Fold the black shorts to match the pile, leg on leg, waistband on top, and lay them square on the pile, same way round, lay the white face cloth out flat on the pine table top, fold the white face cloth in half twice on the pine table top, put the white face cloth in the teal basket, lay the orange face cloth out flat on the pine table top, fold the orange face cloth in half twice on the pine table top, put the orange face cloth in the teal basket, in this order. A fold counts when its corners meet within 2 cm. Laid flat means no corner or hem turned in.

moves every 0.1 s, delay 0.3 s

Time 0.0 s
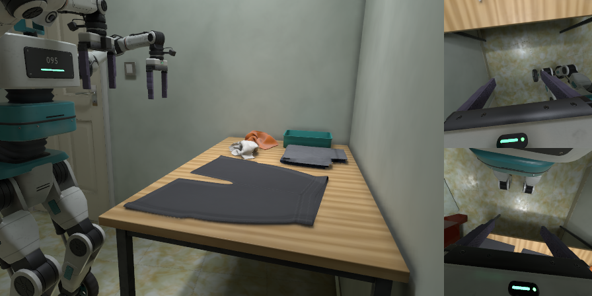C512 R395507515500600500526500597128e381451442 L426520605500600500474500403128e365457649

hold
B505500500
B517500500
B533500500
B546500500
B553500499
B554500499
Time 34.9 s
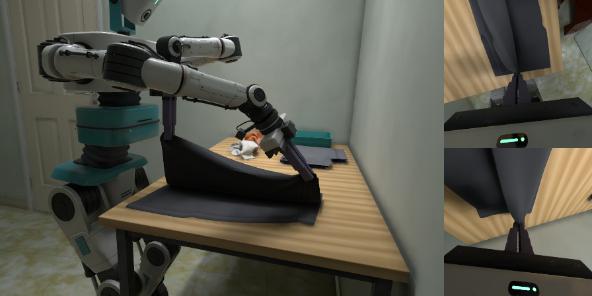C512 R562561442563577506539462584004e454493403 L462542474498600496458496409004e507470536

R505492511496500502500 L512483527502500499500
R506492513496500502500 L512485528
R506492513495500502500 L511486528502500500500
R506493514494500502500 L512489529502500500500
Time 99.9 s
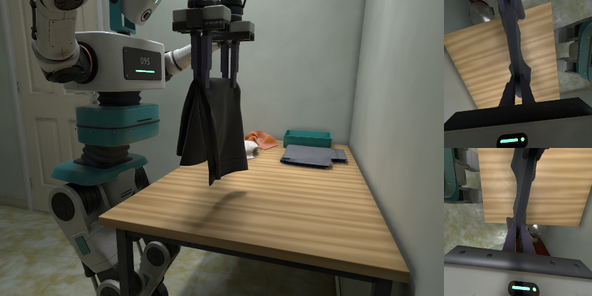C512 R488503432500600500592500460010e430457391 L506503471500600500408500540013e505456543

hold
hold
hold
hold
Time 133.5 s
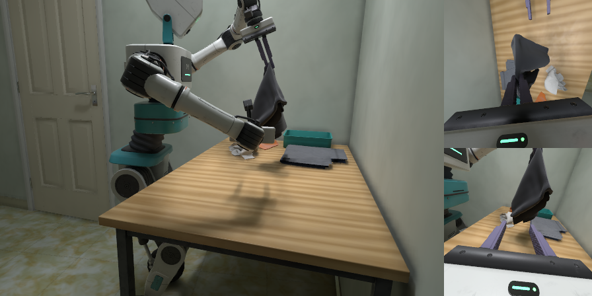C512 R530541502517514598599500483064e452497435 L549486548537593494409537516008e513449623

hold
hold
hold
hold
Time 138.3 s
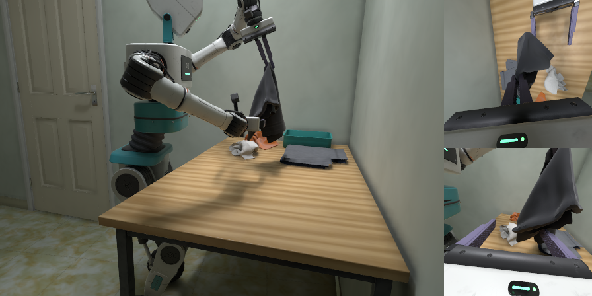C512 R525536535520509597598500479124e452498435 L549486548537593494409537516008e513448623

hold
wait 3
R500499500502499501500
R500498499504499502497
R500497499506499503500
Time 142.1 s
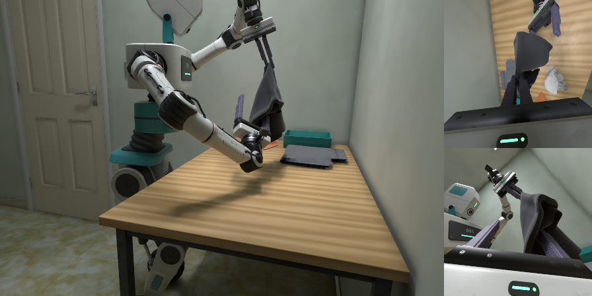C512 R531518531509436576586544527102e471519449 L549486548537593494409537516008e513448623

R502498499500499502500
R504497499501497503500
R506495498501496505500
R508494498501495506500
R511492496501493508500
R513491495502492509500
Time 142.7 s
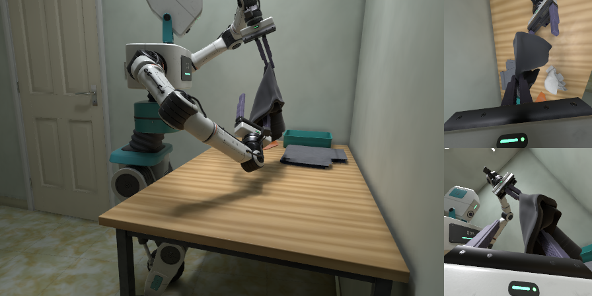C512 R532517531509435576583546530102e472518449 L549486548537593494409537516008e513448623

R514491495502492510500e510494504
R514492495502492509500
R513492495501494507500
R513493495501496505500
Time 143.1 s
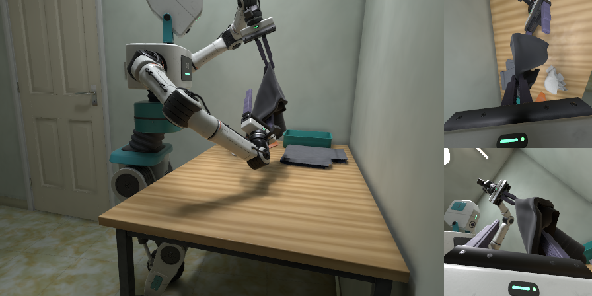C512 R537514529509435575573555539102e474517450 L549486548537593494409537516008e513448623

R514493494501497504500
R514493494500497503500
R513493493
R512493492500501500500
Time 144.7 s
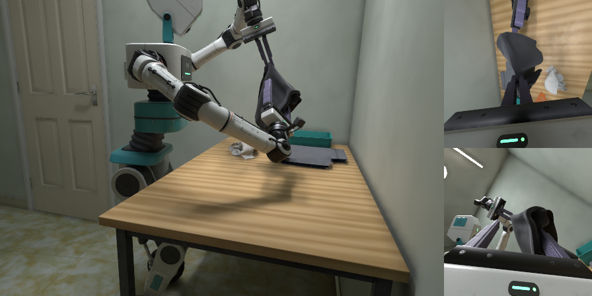C512 R551506520509436576567561543102e481513453 L549486548537593494409537516008e513448623

hold
hold
hold
hold
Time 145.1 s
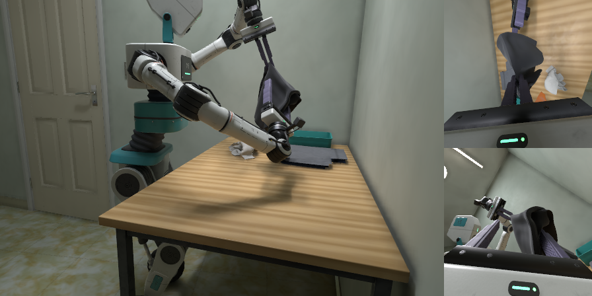C512 R551506520509436576567561543102e481513453 L549486548537593494409537516008e513448623

hold
R500500500500501499500
R499499501500502498500
R497498503500503496503
R495498505500504494500
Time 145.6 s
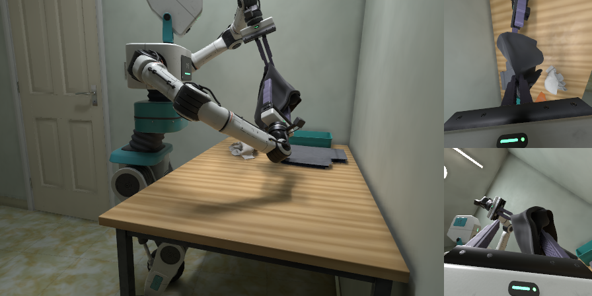C512 R551506520509436576567561543102e481513453 L549486548537593494409537516008e513448623

R493498507500506491505
R492496509500508489500e499499498
R492496509500509488504
R493496510499510487500
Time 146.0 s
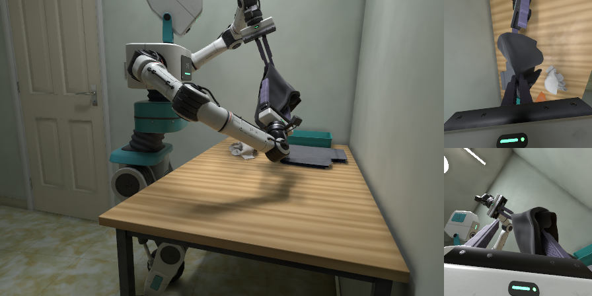C512 R549505522508435576573555539107e480513453 L549486548537593494409537516008e513448623

R493497510499510487500
R493497510499510487500
R494498510499510488503
R495499510498510488500
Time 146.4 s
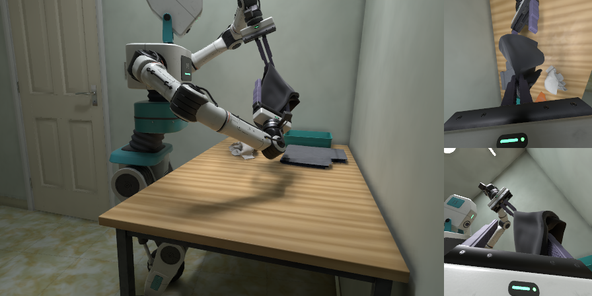C512 R546504526507435575587541527111e479514452 L549486548537593494409537516008e513448623

R495499510498510488500
R496498509499509489500
R497499508499507491500
R498499506499505493500
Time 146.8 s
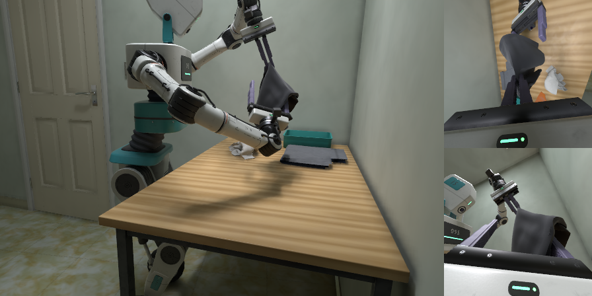C512 R544503531507435576596524512114e477515451 L549486548537593494409537516008e513448623

R499499504499504495500
hold
hold
hold
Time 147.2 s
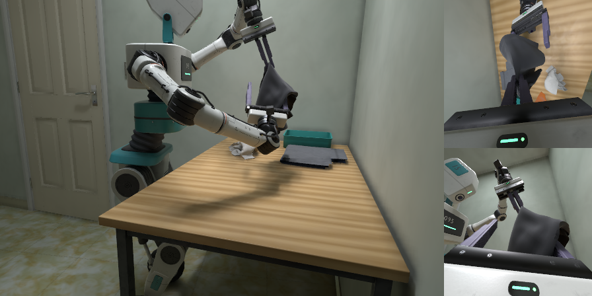C512 R543503534506436576599512502114e477516452 L549486548537593494409537516008e513448623

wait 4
R501502500e504498502
R503504499500500499500
R504507498500499498500
R506510497499499498500
R508512496499500497500
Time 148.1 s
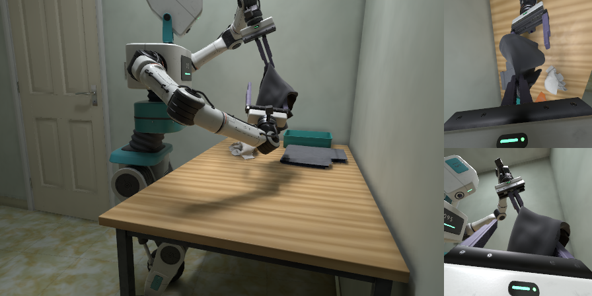C512 R543503534506436577599511501114e477516452 L549486548537593494409537516008e513448623

R509513495499500497500
R509514494498500497500
R509513493498501496500
R508512494498502497500
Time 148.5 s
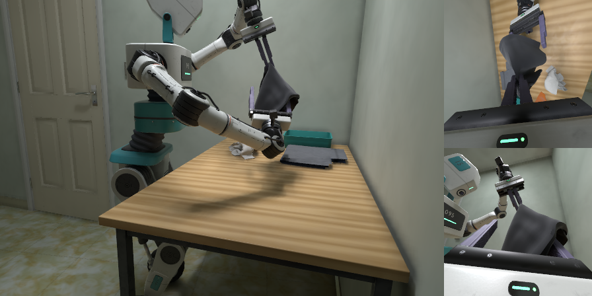C512 R545507532504436577600507501114e480517455 L549486548537593494409537516008e513448623

R506510495498502498500
R504507495499501498500
R503504496499501498500
R502502498
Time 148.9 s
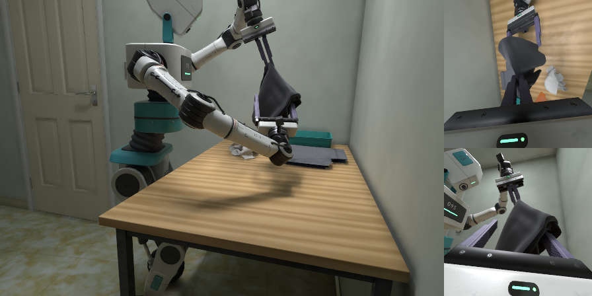C512 R549513530501439579600502500114e484520459 L549486548537593494409537516008e513448623

hold
hold
hold
hold
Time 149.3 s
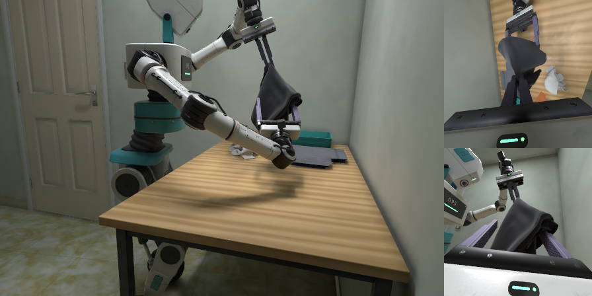C512 R551515528501440580600500499114e485520461 L549486548537593494409537516008e513448623

hold
hold
hold
hold
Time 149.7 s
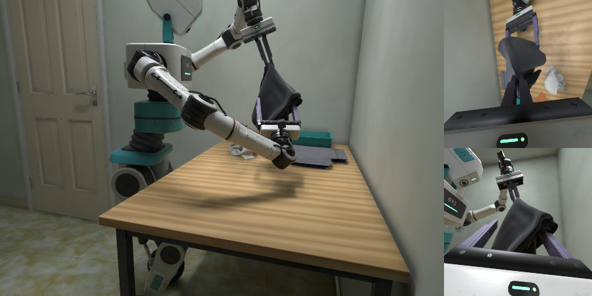C512 R551515528501440580600500499114e485520461 L549486548537593494409537516008e513448623

R499501502
R498502504501499501500
R497503506
R495504507501499502500
R493505509501498502500
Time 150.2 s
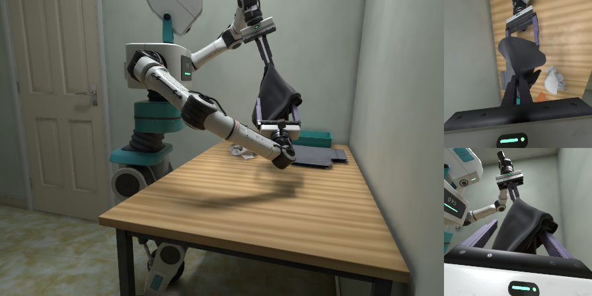C512 R550515528501440580600500499114e485520461 L549486548537593494409537516008e513448623

R491505509501498503500
R491503508501499503500
R492502506501499502500
R493502504501499501500e499499498
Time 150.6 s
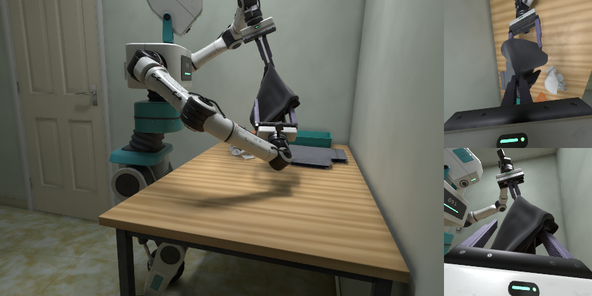C512 R549517531501439579600503501114e484522461 L549486548537593494409537516008e513448623

R495502503
R498500501500500501500
hold
hold
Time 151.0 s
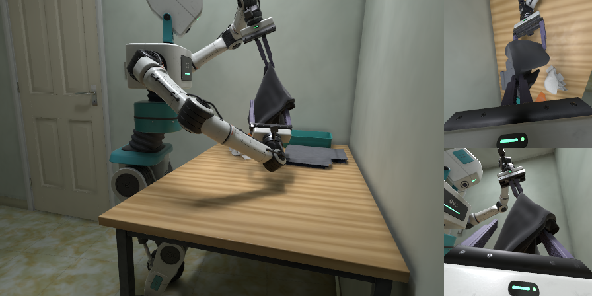C512 R545518534502437578600506502114e482523460 L549486548537593494409537516008e513448623

hold
hold
hold
hold
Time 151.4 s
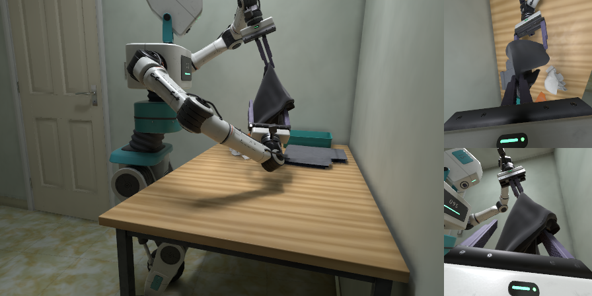C512 R544518535502437578600507502114e482522460 L549486548537593494409537516008e513448623

hold
hold
hold
hold
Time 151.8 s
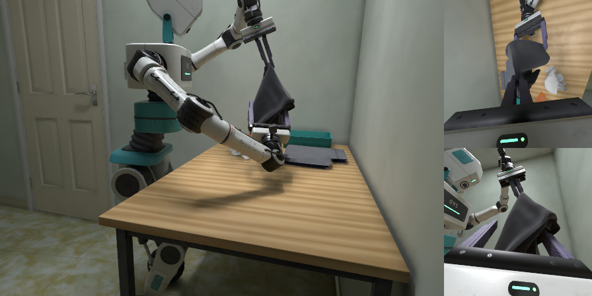C512 R544518535502437578600507502114e482522460 L549486548537593494409537516008e513448623

hold
R500498498
R501496495498500500500
R501493492497501499500
R501490490496501499497
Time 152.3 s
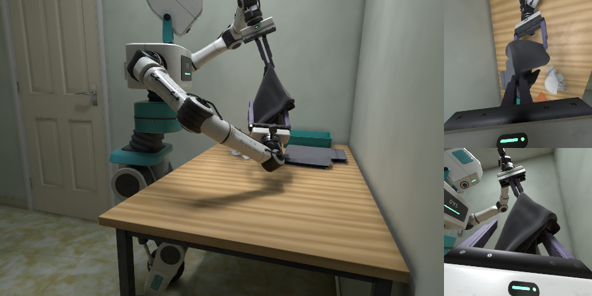C512 R545518535502437578600507503114e482522460 L549486548537593494409537516008e513448623

R500486488495501500500
R499485486493502500495
R497485486492502499500
R496485487492502499497
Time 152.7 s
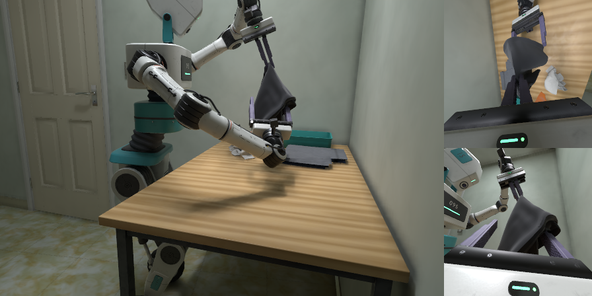C512 R545515531503441581600506501114e481519456 L549486548537593494409537516008e513448623

R493485489491502499500
R491485490491502499497
R489485491491502499500
R488485492490503499497
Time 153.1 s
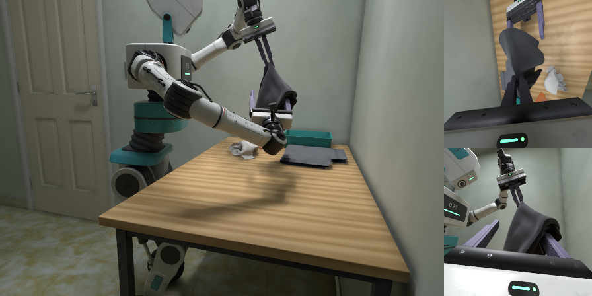C512 R544508525505451587600506497106e475511448 L549486548537593494409537516008e513448623

R488485494490503499500
R488485496489502499497
R488484497488502500500
R488484497488503500497
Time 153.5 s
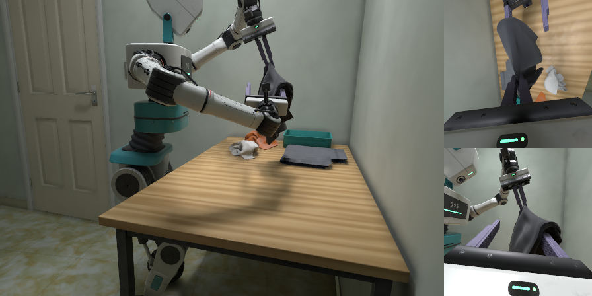C512 R539502521509465593600504492100e465502441 L549486548537593494409537516008e513448623

R488484498488503500500
R489484499488503500497
R490486500489502500500
R491488501491502500500
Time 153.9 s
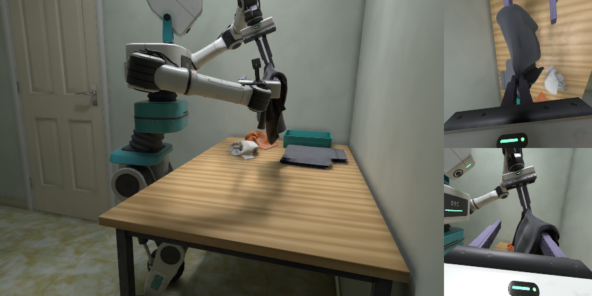C512 R534495520513482597599503487094e455494436 L549486548537593494409537516008e513448623

R493491501493501499500
R496494501496501499500
R498497500498500500500
hold
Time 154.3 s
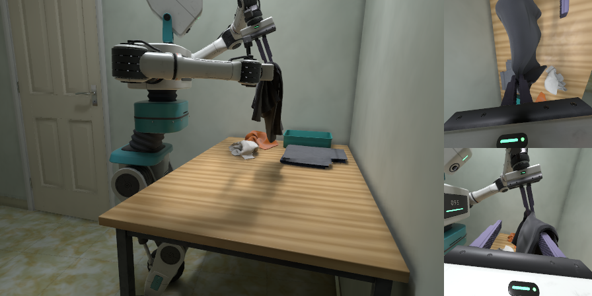C512 R529489520517497599599501483091e446489434 L549486548537593493409537516008e513448623

hold
hold
hold
hold
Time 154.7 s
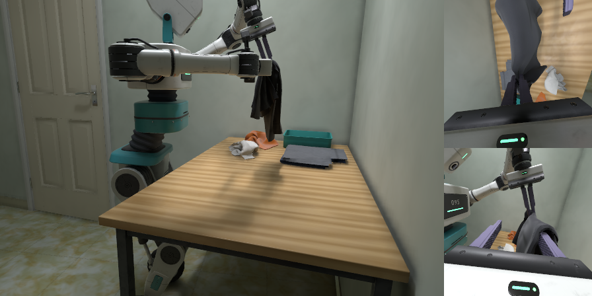C512 R529488520517500599599500483091e445488433 L549486548537593493409537516008e513448623

hold
hold
hold
hold
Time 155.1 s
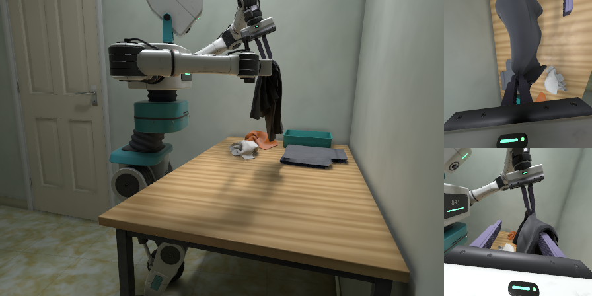C512 R529488521517500599599500483091e445488433 L549486548537593494409537516008e513448623

hold
hold
hold
hold
hold
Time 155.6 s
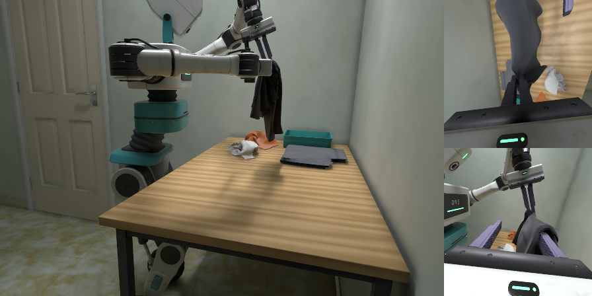C512 R529488521517500599599500483091e445488433 L549486548537593494409537516008e513448623

hold
hold
hold
hold
hold
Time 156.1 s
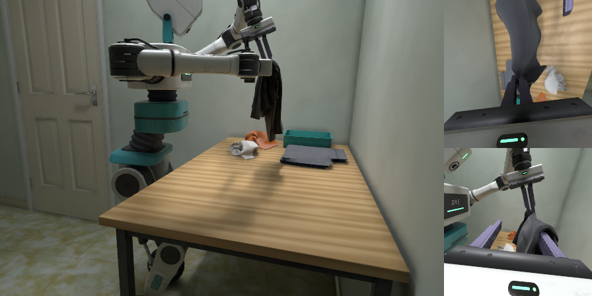C512 R529488521517500599599500483091e445488433 L549486548537593494409537516008e513448623

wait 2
B500500496
B500500483
B500500465
R499500498 B500500450
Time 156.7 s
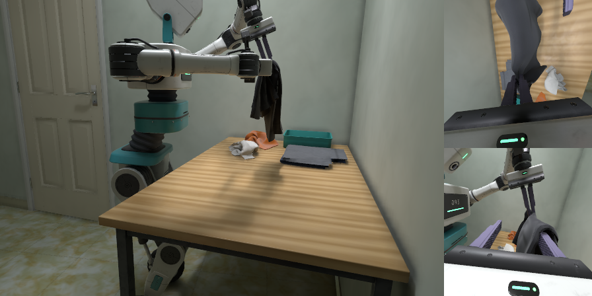C512 R529488520517500599599500483091e445488433 L549486548537593493409537516008e513448623

L499499498 B500500441
B500500438
R499499500 B500500441
B500500451
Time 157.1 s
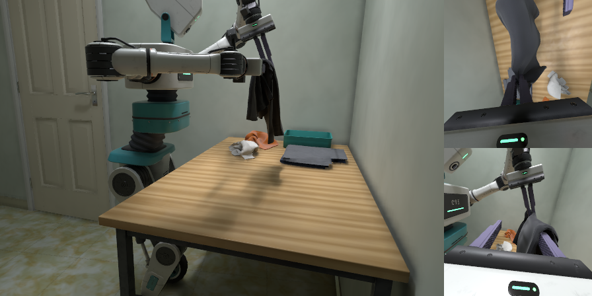C512 R522488509528500596596500472091e432488432 L545486534536593489411537526008e518448615

B500500466
R501500502 B500500484
L501500502
hold
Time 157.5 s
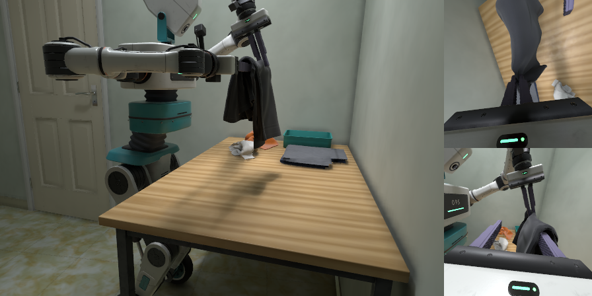C512 R510488494544500590590500456091e407488434 L537486515534593484417537541008e523448598

hold
hold
hold
hold
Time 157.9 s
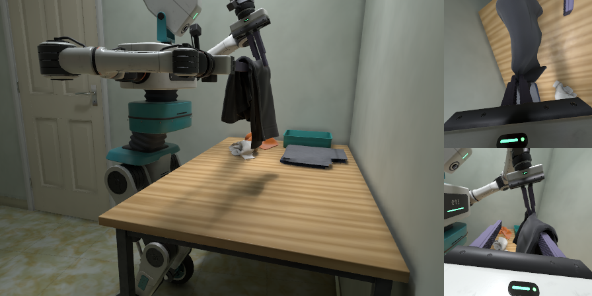C512 R509488494545500589589500455091e404488435 L537486514533593483417537542008e524448596

hold
hold
hold
hold
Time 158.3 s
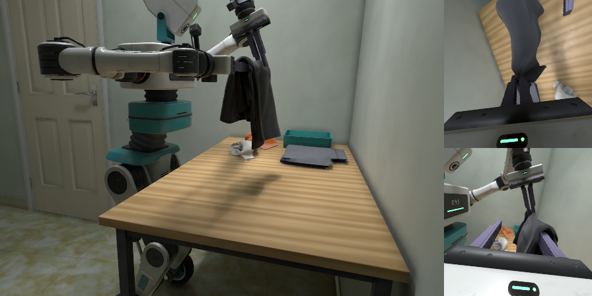C512 R509488493545500589589500455091e404488435 L537486514533593483417537542008e524448596

hold
hold
hold
hold
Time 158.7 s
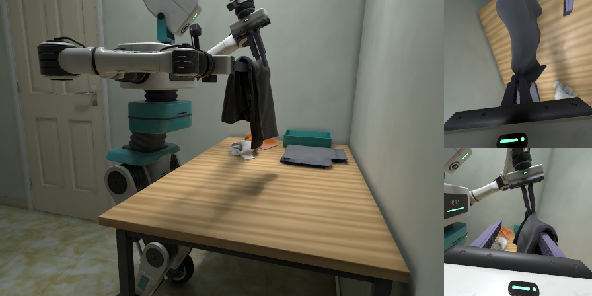C512 R509488493545500589589500455091e404488435 L537486514533593483417537542008e524448596

hold
hold
hold
hold
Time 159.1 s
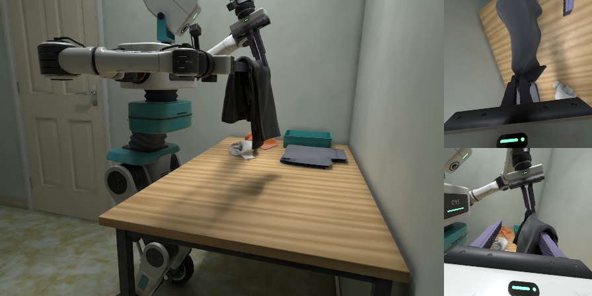C512 R509488493545500589589500455091e404488435 L537486514533593483417537542008e524448596

hold
hold
hold
hold
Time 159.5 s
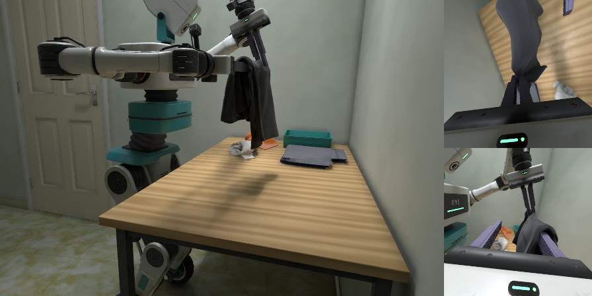C512 R509488493545500589589500455091e404488435 L537486514533593483417537542008e524448596

hold
hold
hold
hold
hold
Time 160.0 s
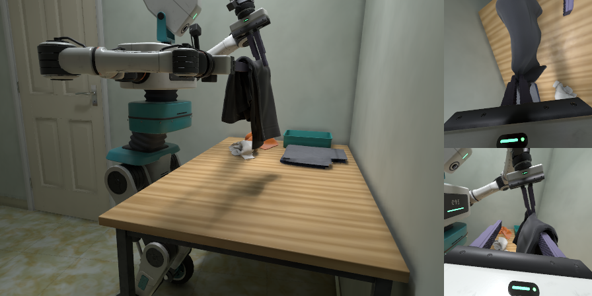C512 R509488493545500589589500455091e404488435 L537486514533593483417537542008e524448596

hold
hold
hold
hold
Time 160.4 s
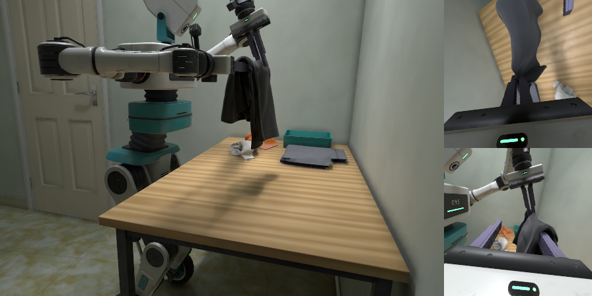C512 R509488493545500589589500455091e404488435 L537486514533593483417537542008e524448596

hold
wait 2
R499504499
R499509497500500500497
R499515495 L500499500
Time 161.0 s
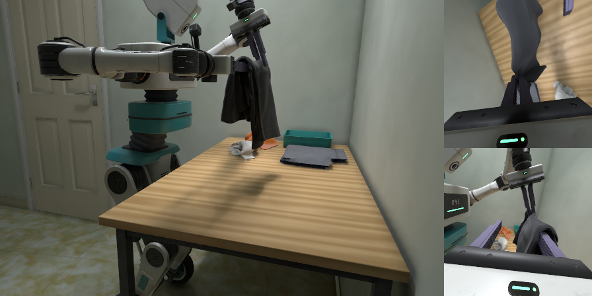C512 R509488493545500589589500455091e404488435 L537486514533593483417537542008e524448596

R498520493500501500495 L501499501
R497526492 L502498501
R496530492500501500500 L502497502
R496531492499503501500 L503497503
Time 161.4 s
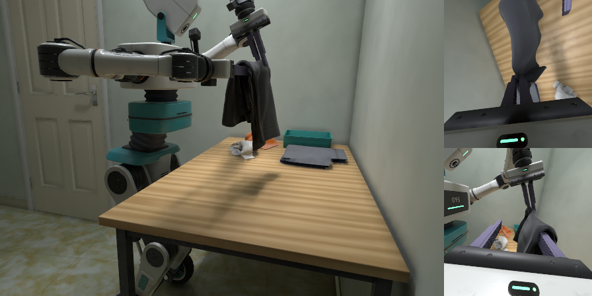C512 R509492492545500589589500455091e403489435 L537486514533593483417537542008e524448596

R496531491497505501495 L505496505
R495532492496506502500 L507495508
R495530493496507502500 L509494511499499500500
R497520496496508503500 L511493513498496500500
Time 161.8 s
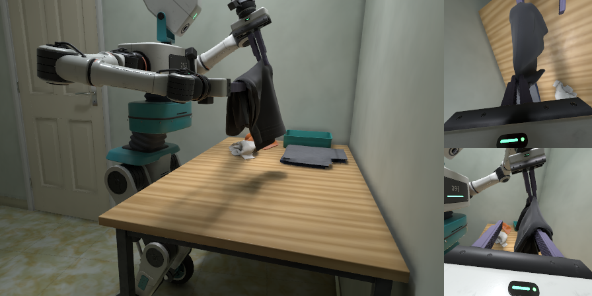C512 R507504489547500588588501453086e402491435 L538486515533593483417537542008e525448596

R499509499496508503500 L513493513497492501500
R500503501496507504500 L513493512495488502500
R500501502496506504500 L512493511494487502500
R501499504496506503500 L512493510494486501500
